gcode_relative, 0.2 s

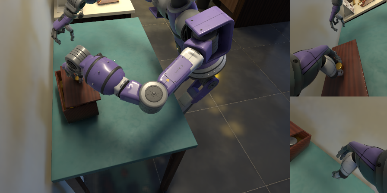R 568 -297 152, 0 0 -100, 100 0 0, 51, tips 15 13 124, 24 80 125, 6 80 125, -10 40 66. L 555 21 157, -1 0 -100, -38 93 0, 20, tips 15 -31 124, 24 -66 125, 6 -65 125, -10 -43 56. Base. Camera 537 707 820, -26 -57 -77, -93 37 4

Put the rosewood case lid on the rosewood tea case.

T1 G91 G1 X0.0 Y0.0 Z0.0 A0.0 B0.0 C0.0 S50.9
T2 G91 G1 X18.0 Y-13.4 Z-6.7 A0.0 B0.0 C0.3 S4.7
T2 M100 (thumb) 0.4 1.1 0.6
